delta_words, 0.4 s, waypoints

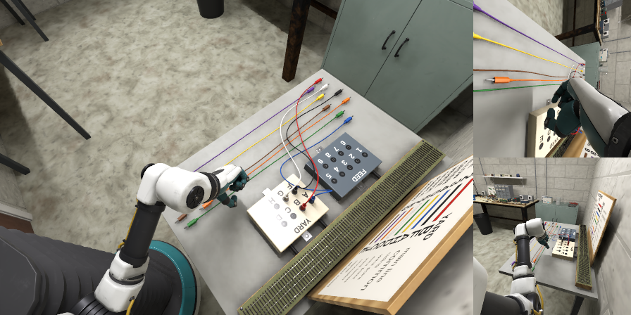R -26 616 216, 49 84 -24, 14 19 97, 5, tips 18 33 106, 18 61 108, 7 43 74, -10 40 66, -21 39 59. Base. Camera 694, -4 88 47, 100 5 0

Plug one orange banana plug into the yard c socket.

R left 43 down 21 away 4 tipnear 2 ccw 14 tipleft 25t500500500i500500500m500500500r500500499l501500500
